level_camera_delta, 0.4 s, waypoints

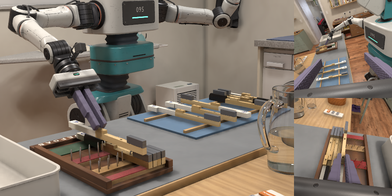R -135 320 1149, 48 67 -56, -76 0 -65, 11. L 291 -43 1947, -68 38 -62, -63 13 77, 128. Base. Camera 423, -1 22 98, 100 3 0

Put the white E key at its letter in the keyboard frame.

R500524500500499500489
